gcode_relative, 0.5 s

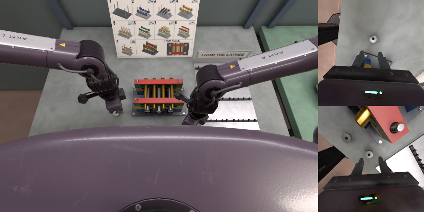R 289 -136 54, 0 -1 -100, 82 -58 0, 44. L 347 170 87, 0 0 -100, 96 29 0, 42. Base. Head 0 68. Camera 113 0 671, 37 0 -93, 0 -100 0

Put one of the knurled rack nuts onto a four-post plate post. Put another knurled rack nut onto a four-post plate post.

T1 G91 G1 X-2.9 Y5.0 Z-3.9 A0.0 B0.0 C0.5 S44.7
T2 G91 G1 X-3.5 Y30.5 Z-32.6 A-0.2 B-0.2 C2.9 S42.3
